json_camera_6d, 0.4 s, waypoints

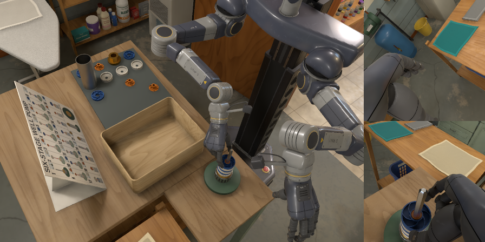R 156 129 1111, 33 70 63, -47 71 -53, 38, tips 15 11 125, 15 83 126, 6 45 63, -10 43 56, -22 42 51. L 268 248 817, -4 58 82, -21 -80 56, 96, tips 15 12 123, 21 -106 124, 4 -106 125, -13 -107 122, -28 -104 102. Base. Camera 1126, 5 -58 -81
{"right": {"position": [0.156, 0.129, 1.111], "rotation": [0.819, 0.118, -0.562, -0.467, 0.707, -0.532], "gripper": 0.038, "thumb": [0.015, 0.011, 0.125], "index": [0.015, 0.083, 0.126], "middle": [0.006, 0.045, 0.063], "ring": [-0.010, 0.043, 0.056], "little": [-0.022, 0.042, 0.051]}, "left": {"position": [0.268, 0.248, 0.817], "rotation": [-0.977, 0.146, -0.154, -0.208, -0.804, 0.557], "gripper": 0.096, "thumb": [0.015, 0.012, 0.123], "index": [0.021, -0.106, 0.124], "middle": [0.004, -0.106, 0.125], "ring": [-0.013, -0.107, 0.122], "little": [-0.028, -0.104, 0.102]}, "base": [0.000, 0.000, 0.000]}

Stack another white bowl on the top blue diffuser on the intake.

{"right": {"position": [0.070, 0.024, 1.161], "rotation": [0.831, 0.101, -0.547, -0.442, 0.717, -0.539], "gripper": 0.043, "thumb": [0.015, 0.008, 0.125], "index": [0.015, 0.085, 0.126], "middle": [0.006, 0.043, 0.073], "ring": [-0.010, 0.040, 0.064], "little": [-0.022, 0.040, 0.057]}, "left": {"position": [0.267, 0.247, 0.817], "rotation": [-0.977, 0.147, -0.154, -0.208, -0.803, 0.558], "gripper": 0.096, "thumb": [0.015, 0.012, 0.123], "index": [0.021, -0.106, 0.124], "middle": [0.004, -0.106, 0.125], "ring": [-0.013, -0.107, 0.122], "little": [-0.028, -0.104, 0.102]}, "base": [0.000, 0.000, 0.000]}
